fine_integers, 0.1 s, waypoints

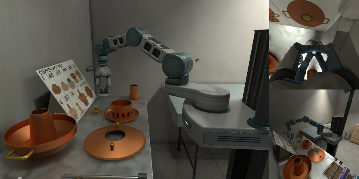R 632 -365 889, 1 0 -100, -55 -84 0, 10, tips 0 -14 156, 14 0 157, 0 15 157, -15 0 157. Base. Camera 328 739 1223, 8 -96 -28, -100 -9 0
63176,-36546,88941,-30069,8991,-101,1007,0,-1364,15627,1371,0,15662,0,1543,15714,-1530,0,15701,0,0,0

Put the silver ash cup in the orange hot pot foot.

63196,-36564,89194,-30145,8988,-111,0,0,-372,15128,-322,0,14762,0,-249,14716,270,100,14699,25,0,-4
